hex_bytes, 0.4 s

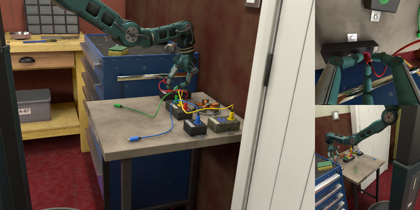R 75 385 1237, -42 91 3, -90 -42 9, 22, tips 0 -20 152, 16 10 152, -17 10 153. Base. Camera 1246, 1 36 93, 100 -3 0

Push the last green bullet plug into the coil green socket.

7FE8EF60D800800800DA380080C801800800800800800800800800800
